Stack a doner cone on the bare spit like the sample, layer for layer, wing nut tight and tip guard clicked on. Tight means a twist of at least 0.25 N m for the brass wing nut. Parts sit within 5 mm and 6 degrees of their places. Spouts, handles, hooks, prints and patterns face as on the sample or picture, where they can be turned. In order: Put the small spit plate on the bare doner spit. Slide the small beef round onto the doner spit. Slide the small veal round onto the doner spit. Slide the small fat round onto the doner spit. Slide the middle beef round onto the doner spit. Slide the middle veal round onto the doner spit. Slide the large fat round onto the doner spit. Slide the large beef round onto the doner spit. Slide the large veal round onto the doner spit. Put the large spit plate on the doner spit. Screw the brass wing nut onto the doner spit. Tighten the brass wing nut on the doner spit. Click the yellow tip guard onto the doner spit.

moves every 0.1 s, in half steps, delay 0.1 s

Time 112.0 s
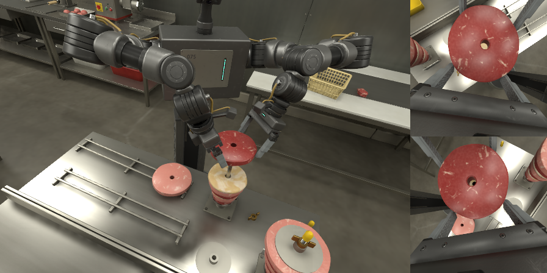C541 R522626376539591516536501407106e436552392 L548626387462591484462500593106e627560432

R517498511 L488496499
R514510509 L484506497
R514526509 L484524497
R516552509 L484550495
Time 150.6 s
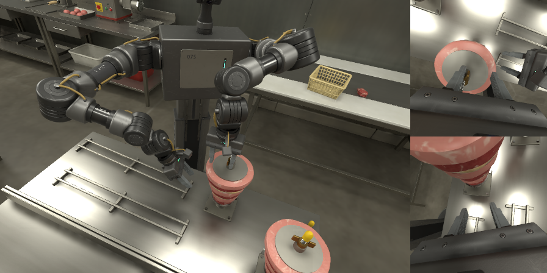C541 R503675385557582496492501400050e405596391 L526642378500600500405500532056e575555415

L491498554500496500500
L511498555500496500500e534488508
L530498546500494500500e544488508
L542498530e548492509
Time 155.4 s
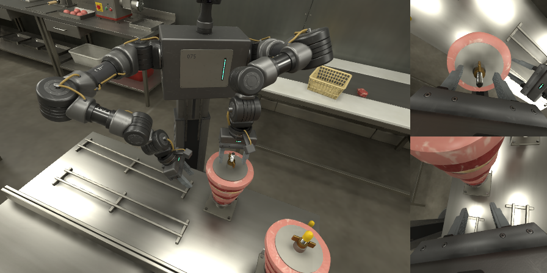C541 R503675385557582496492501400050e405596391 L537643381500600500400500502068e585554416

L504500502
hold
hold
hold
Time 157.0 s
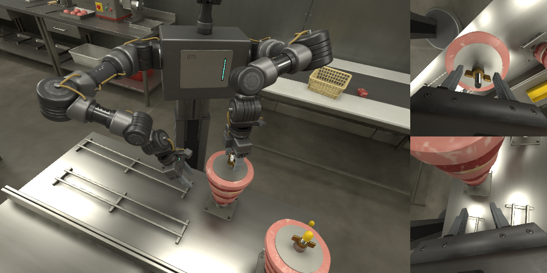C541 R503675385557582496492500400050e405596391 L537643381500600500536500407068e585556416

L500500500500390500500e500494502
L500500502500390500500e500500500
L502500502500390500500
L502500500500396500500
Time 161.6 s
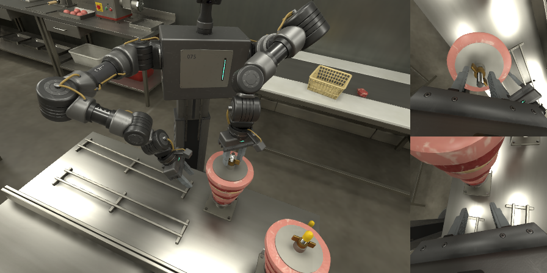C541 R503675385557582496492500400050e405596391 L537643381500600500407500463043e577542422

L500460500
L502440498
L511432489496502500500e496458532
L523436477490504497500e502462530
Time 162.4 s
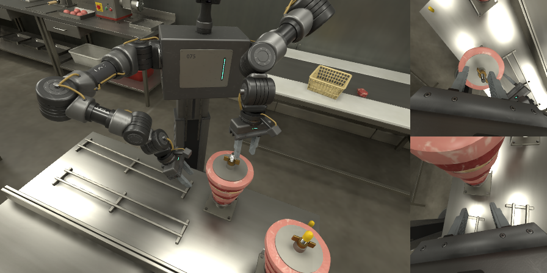C541 R503675385557582496492500400050e405596391 L546628375504599490406500467043e582535428

L599562487487506489500e585550484
L596566493487506489500e585556488
L592566497488506491500e576552494
L590570497488506491500e578560496
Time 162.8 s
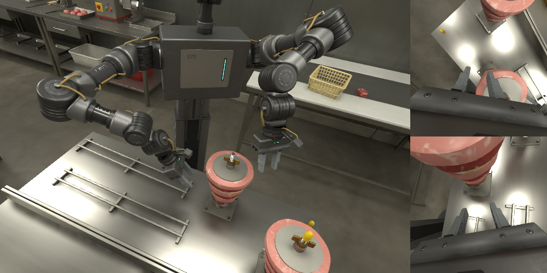C541 R503675385557582496492500400050e405596391 L567640371510597479404503471037e599544425

L590572497488504491500e582570498
L590574497488504493500e590588503
L588576495488504493500e586586511
L588576495488504493500e573576516
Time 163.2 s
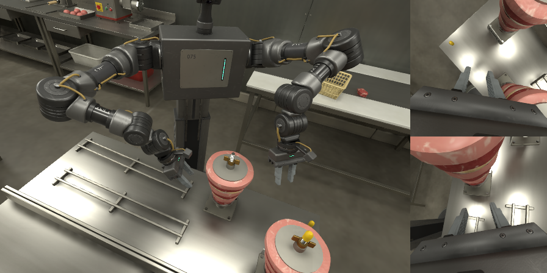C541 R503675385557582496492500400050e405596391 L585655370514595471403506475036e616559425

L587576493486504495500e569576522
L583576490484502497500e571580530
L581576488484502497500e564578533
L583576484484502497500e562582539
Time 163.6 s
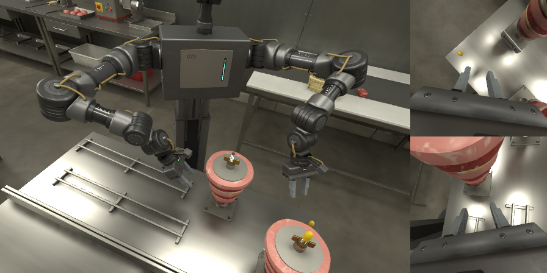C541 R503675385557582496492500400050e405596391 L603671368516591462403507477036e631575429

L579576480482502501500e560586543
L575574476480502503500
L561564473480502503500
L547550474482500503500
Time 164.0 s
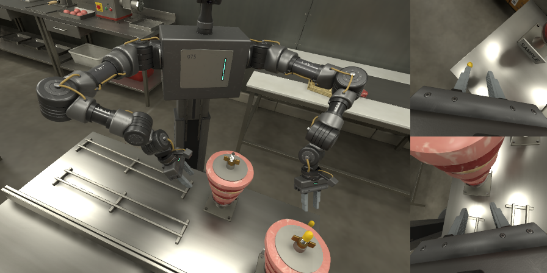C541 R503675385557582496492500400050e405596391 L619687364515586452403505477036e643592437

L527530481488500503500
L511514489494500504500
L502502494
hold
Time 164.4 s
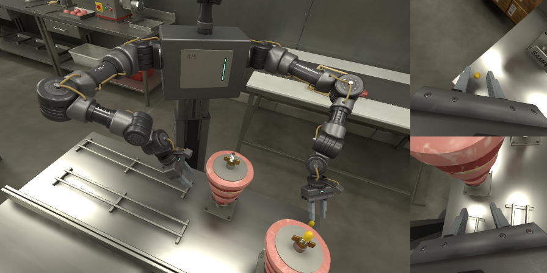C541 R503675385557582496492500400050e405596391 L627694360514582445403501477036e646599441

L498498498498500500500
hold
hold
L500500500
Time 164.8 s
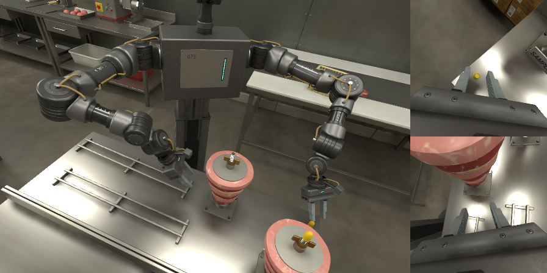C541 R503675385557582496492500400050e405596391 L627694360514582444403500477036e646599441

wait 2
L500506502
L498518502500500500493
L498536502
L498548500
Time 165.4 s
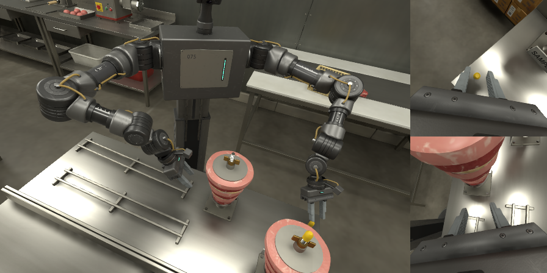C541 R503675385557582496492500400050e405596391 L626696360514582444403500477033e646600441

L500550502
L500542500
L500526500e498530504
L498512500
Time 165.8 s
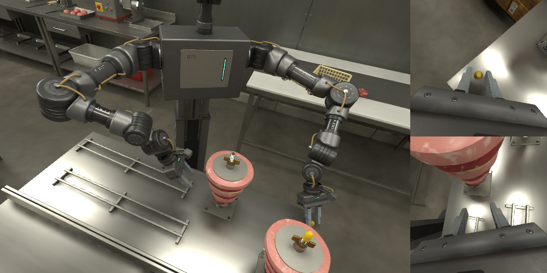C541 R503675385557582496492500400050e405596391 L626705360514582444403500477029e644607439

L500504502
hold
hold
L500500500500500500470
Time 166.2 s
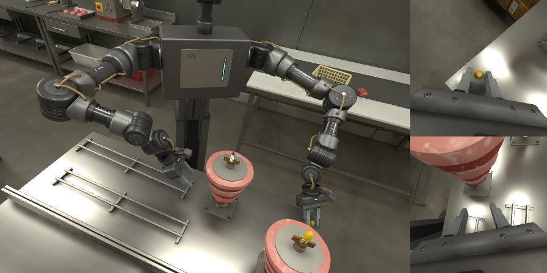C541 R503675385557582496492500400050e405596391 L626707360514582444403500477029e644609440

hold
hold
hold
hold
hold
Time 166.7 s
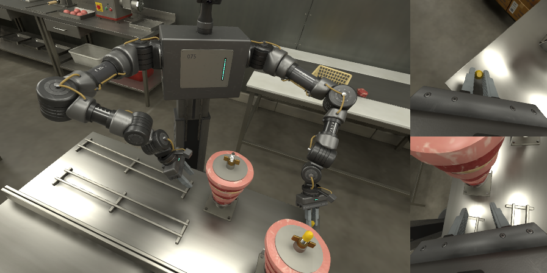C541 R503675385557582496492500400050e405596391 L626707360514582444403500477018e644609440

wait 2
L500496502
L500490502
L500476500
L496462500500502500500
L486448503500504500500
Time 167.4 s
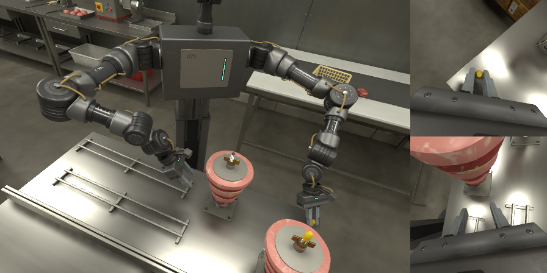C541 R503675385557582496492500400050e405596391 L626704360514582444403500477018e645608440

L471442511500508500500
L447432517500516500500
L425426522500522500500
L415422524500526500500
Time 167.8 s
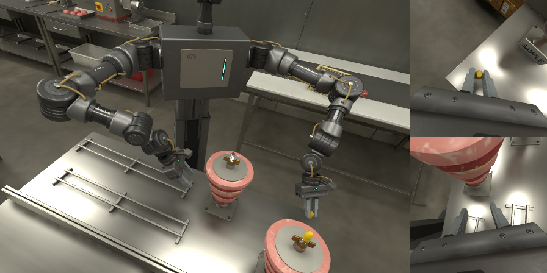C541 R503675385557582496492500400050e405596391 L618691363509581443401500485018e647601442

L413420525502528500500
L413418525502530500500e494444494
L411418525502532500500e492442496
L410420527500534500500e488444491
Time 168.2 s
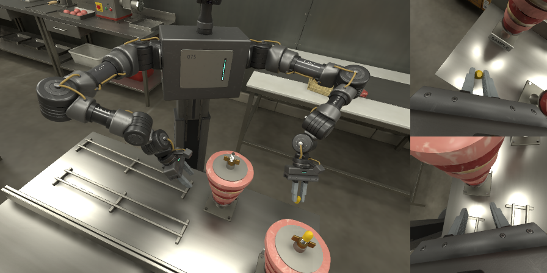C541 R503675385557582496492500400050e405596391 L601675368498582442400501505018e648591443

L410420527500534500500
L410420527502534500500
L409420525502534502500
L409422525502534500500
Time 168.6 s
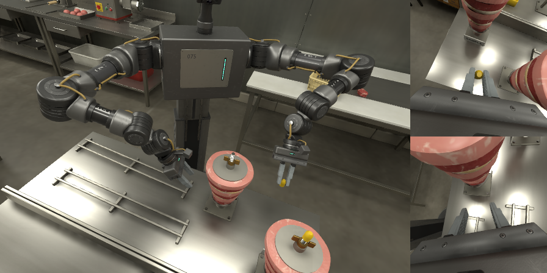C541 R503675385557582496492500400050e405596391 L583658374484582445404501529018e645580441

L408422527500534500500
L406424529500534500500e469442486
L406426529500536500500e463442486
L404428529500536500500e461444486
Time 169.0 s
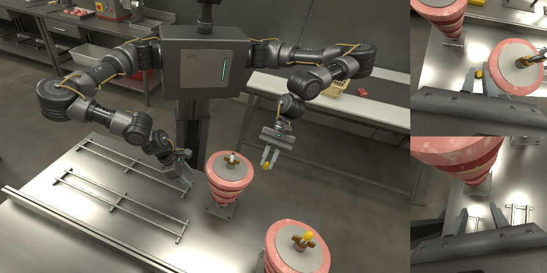C541 R503675385557582496492500400050e405596391 L564643380471582450414501551018e639569438

L406432529502534500500e461448486
L417442526502530502500
L433454521500524502500
L457472514500516500500
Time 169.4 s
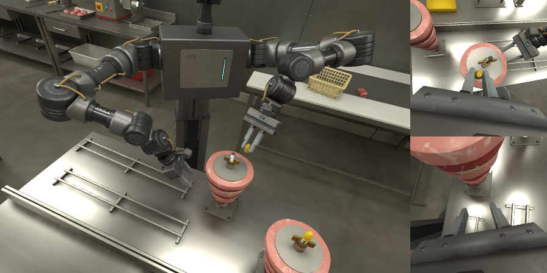C541 R503675385557582496492500400050e405596391 L546630386461582458427500569018e630558435

L480486507500508500500
hold
L498498500
hold
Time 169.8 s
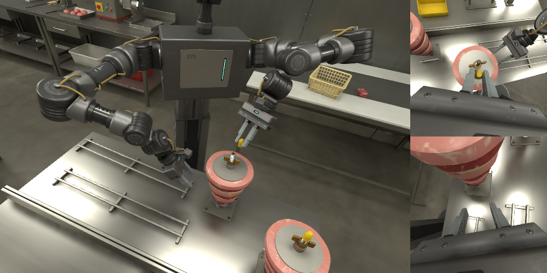C541 R503675385557582496492500400050e405596391 L542627387458582460431500573018e627556434

hold
hold
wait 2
L498500496
L493500490
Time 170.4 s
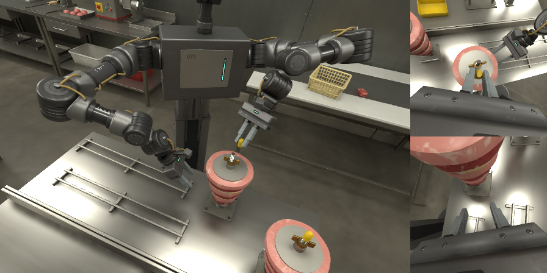C541 R503675385557582496492500400050e405596391 L542627387458582460431500573018e627556434

L481500481
L473500475
L473500475
L479500479
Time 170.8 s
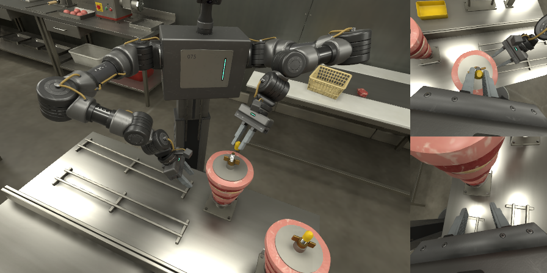C541 R503675385557582496492500400050e405596391 L538627383458582460431500573018e624556431

L489502487
L496506494
L500516498
L500524500
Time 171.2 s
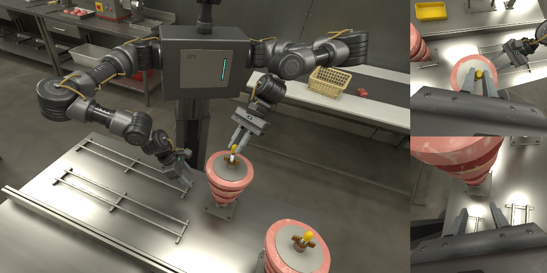C541 R503675385557582496492500400050e405596391 L535628380458582460431500573018e621556429

L500522500
L500514500
hold
hold
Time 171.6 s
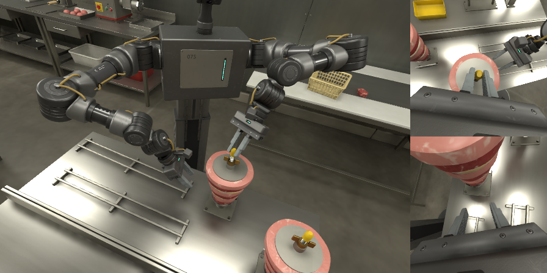C541 R503675385557582496492500400050e405596391 L535632380458582460431500573018e621559427

hold
L500504500
L500510500
L498516498e496504496
L496520498
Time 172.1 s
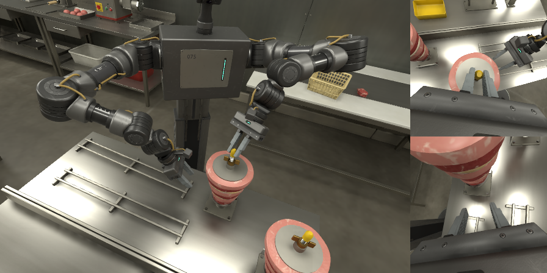C541 R503675385557582496492500400050e405596391 L535632380458582460431500573018e621560427

L496526496
L494532494
L494534494
L494536494
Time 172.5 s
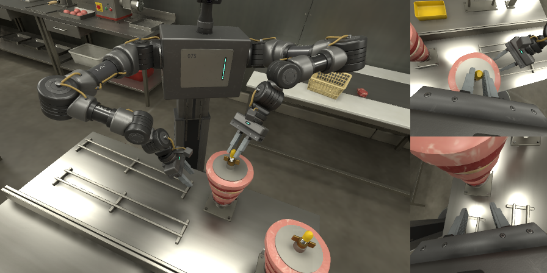C541 R504674386557582495492500400050e405596391 L535633380458581459431501572018e621560427

L494538494
hold
L494536494
L494536494506502496500
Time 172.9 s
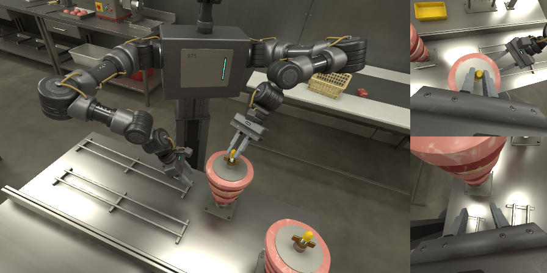C541 R503674386557582495492500400050e405596391 L535633380457580458431501572018e621561427

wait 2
L494530494
L496522496
L498512498
L500504500
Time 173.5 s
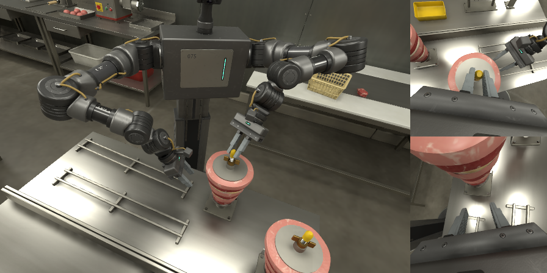C541 R503675385557582495492500400050e405596391 L535633380457581459431501573018e621561427

L500500500
L500496500
hold
hold
L502496500500500500522
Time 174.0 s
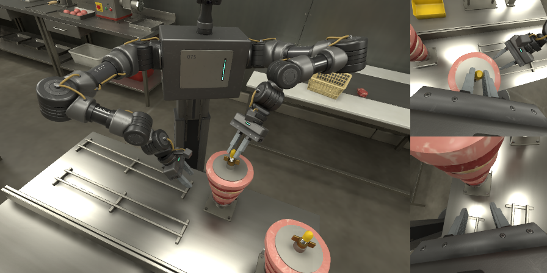C541 R503675385557582496492500400050e405596391 L535633380458582461432500573018e621560427

L500496500
hold
hold
hold
hold
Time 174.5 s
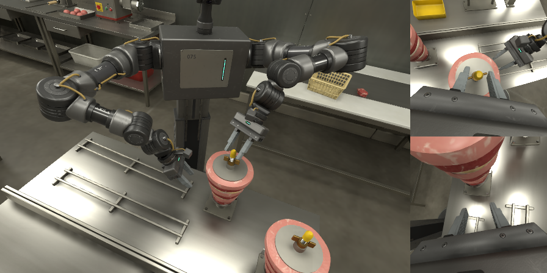C541 R503675385557582496492500400050e405596391 L535633380458582460432500573040e621560427

L502498502
L506492506
L513474515
L525452525
L534430534
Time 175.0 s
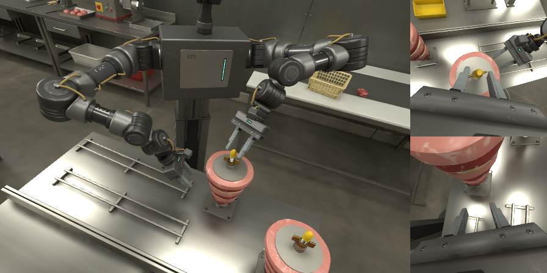C541 R503675385557582496492501400050e405596391 L537631381458582461432500573040e622558429

L542418540e537446564
L540420540
L532432536
L523454523
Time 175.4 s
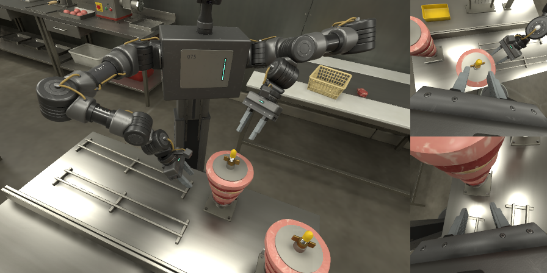C541 R503675385557582496492500400050e405596391 L544615389458582460431500573040e630549440

L513474511
L506488504
hold
hold
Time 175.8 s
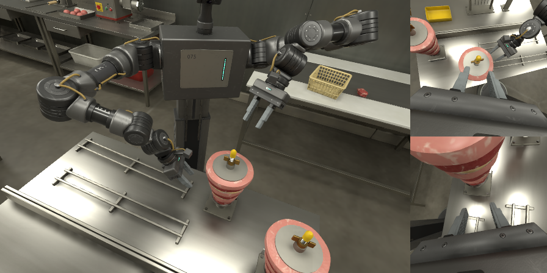C541 R503675385557582496492500400050e405596391 L548608392458582460432500573040e633546446

hold
hold
hold
hold
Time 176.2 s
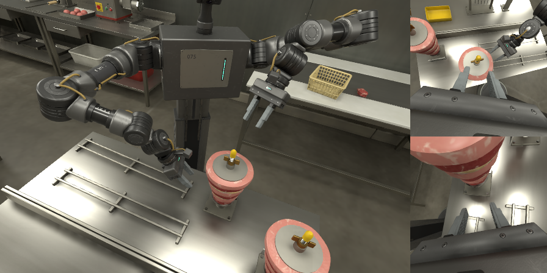C541 R503675385557582496492500400050e405596391 L548608392458582461432500573040e633546446

hold
L500500500
hold
hold
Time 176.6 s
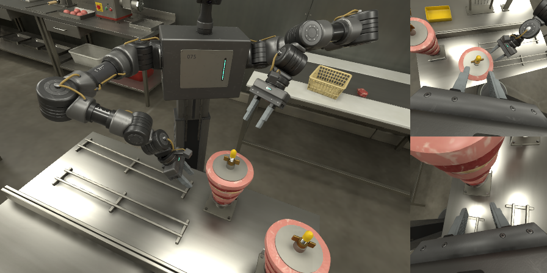C541 R503675385557582496492500400050e405596391 L548608392458582461432500573040e633546446

hold
hold
hold
hold
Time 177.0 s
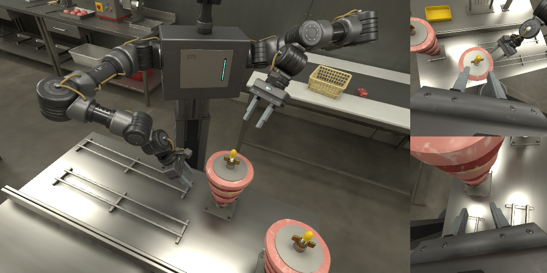C541 R503675385557582496492500400050e405596391 L548608392458582461432500573040e633546446

done
